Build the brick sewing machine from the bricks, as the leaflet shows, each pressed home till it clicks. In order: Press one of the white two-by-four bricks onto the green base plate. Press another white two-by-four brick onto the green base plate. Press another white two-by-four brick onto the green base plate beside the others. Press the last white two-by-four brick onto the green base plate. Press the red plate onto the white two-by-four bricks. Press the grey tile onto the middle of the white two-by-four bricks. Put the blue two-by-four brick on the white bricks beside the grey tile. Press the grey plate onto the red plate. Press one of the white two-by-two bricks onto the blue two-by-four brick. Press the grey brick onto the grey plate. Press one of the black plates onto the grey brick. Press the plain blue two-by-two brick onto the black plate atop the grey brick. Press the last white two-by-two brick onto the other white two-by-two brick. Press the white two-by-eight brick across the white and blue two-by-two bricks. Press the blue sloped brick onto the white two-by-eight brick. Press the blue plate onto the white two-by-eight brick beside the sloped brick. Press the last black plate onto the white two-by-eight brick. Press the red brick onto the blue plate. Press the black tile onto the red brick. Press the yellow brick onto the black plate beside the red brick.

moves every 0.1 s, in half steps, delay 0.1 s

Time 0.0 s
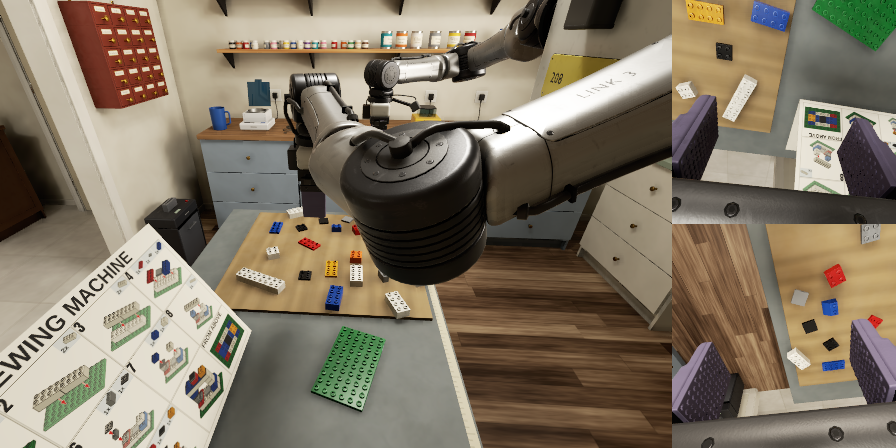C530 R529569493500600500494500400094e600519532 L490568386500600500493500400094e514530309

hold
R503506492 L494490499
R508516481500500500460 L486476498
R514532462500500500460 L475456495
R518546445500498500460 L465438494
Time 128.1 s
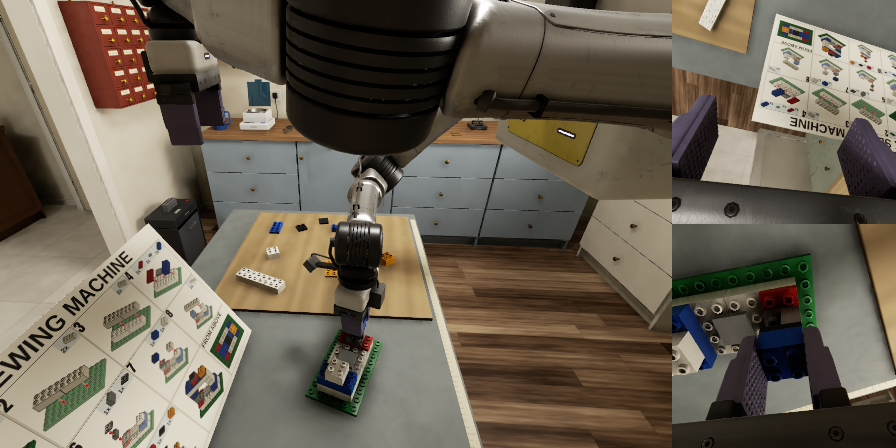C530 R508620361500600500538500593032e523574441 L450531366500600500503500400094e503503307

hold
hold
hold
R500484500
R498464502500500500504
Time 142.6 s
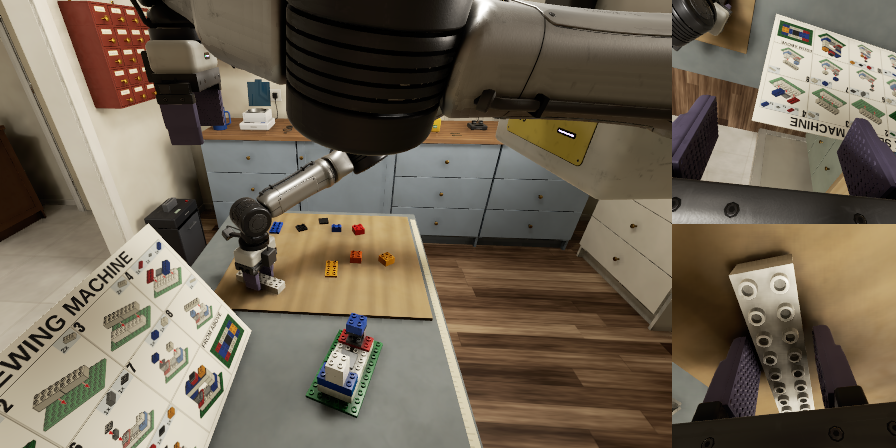C530 R450634409500600500543500590043e515563452 L450531366500600500503500400094e503503307

R500500500500500500463
hold
hold
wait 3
R507488493500502500500
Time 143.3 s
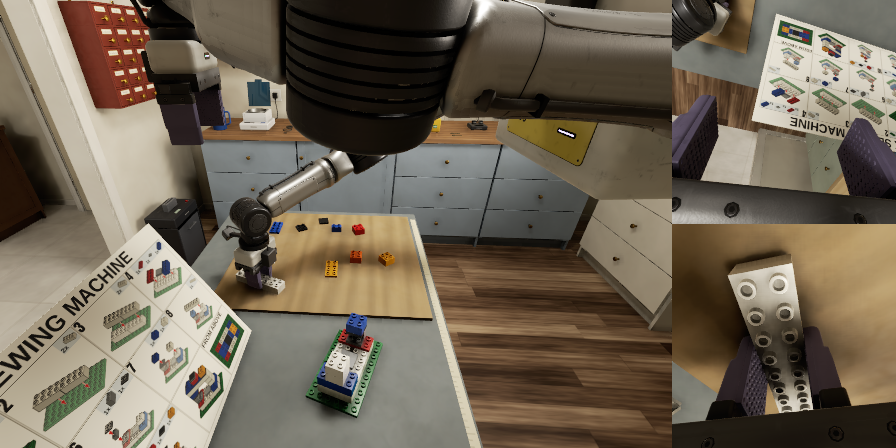C530 R450634409500600500543500590030e515563452 L450531366500600500503500400094e503503307

R516474484500506500500
R525468471500516500500
R534468462500524498500
R539470455500532498500
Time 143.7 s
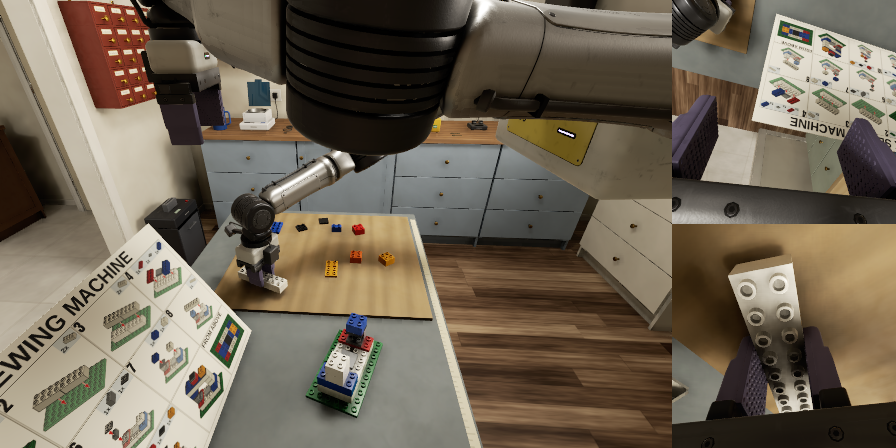C530 R453630405499600500548500588030e515563454 L450531366500600500503500400094e503503307

R541470453500538500500e504506502
R543472452500540500500
R543474452500540500500
R543476452500540498500
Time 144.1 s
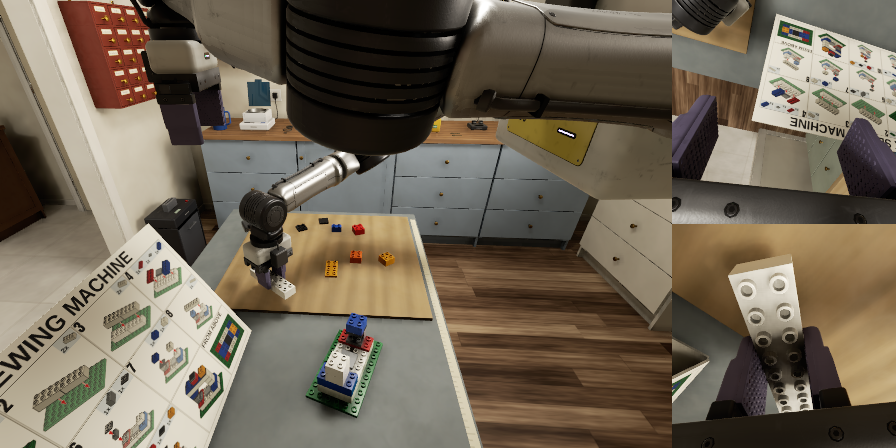C530 R462623396499600500569501572030e517564455 L450531366500600500503500400094e503503307

R542476451500540498500
R542478451500540500500
R542478451500540500500
R543480452500538500500
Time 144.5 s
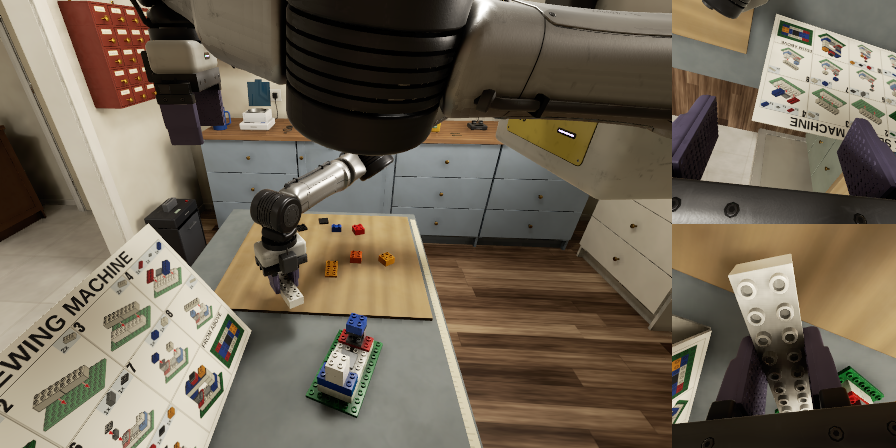C530 R471618386500600500587500549030e519568452 L450531366500600500503500400094e503503307

R543480452500538500500
R542480451500540500500
R544482450500540498500
R544484450500540500500
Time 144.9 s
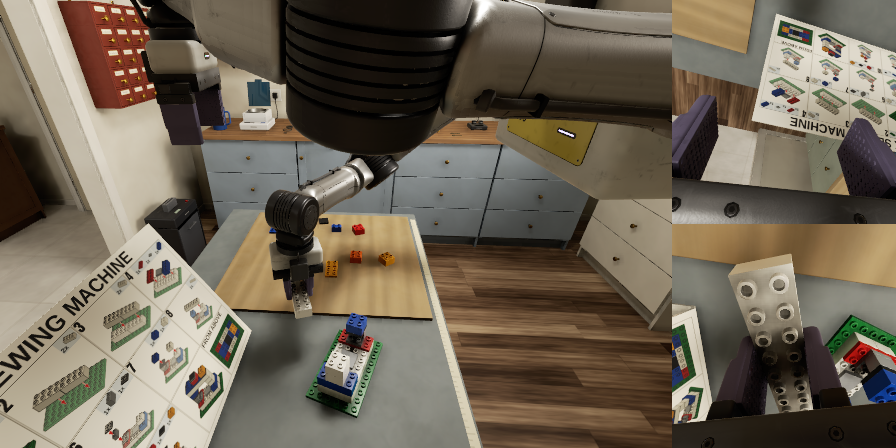C530 R480614375500600500598500522030e522572446 L450531366500600500503500400094e503503307

R544484450500540500500
R544486450500540500500
R544488448500538500500
R544492450500538500500
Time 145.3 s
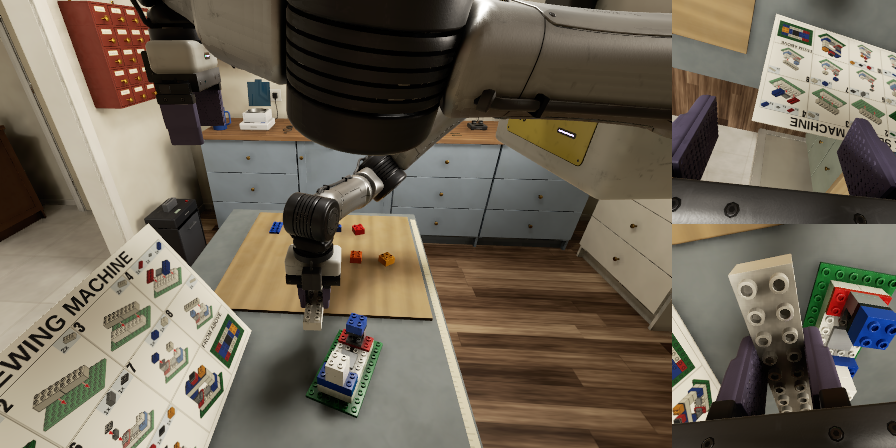C530 R489610365500600500600500492030e525576438 L450531366500600500503500400094e503503307

R544494450500536500500
R542500451500530500500
R541506453500522500500
R530516466500512500500
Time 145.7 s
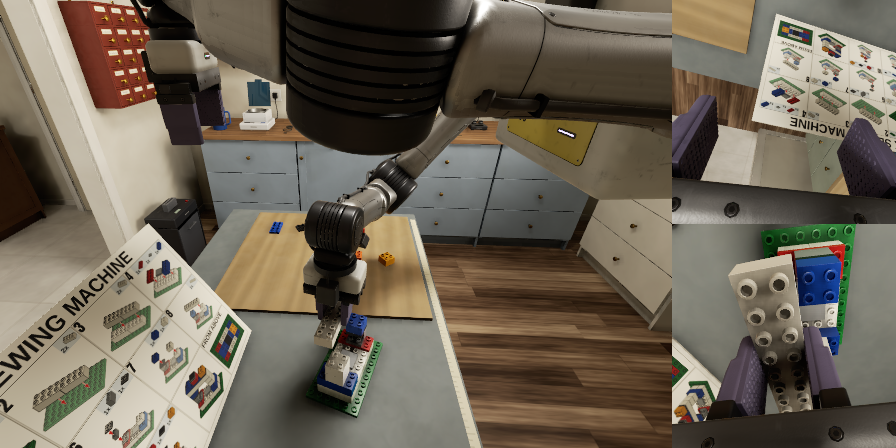C530 R499609354500600500594500467030e531579428 L450531366500600500503500400094e503503307

R518522482
R507516495
hold
hold
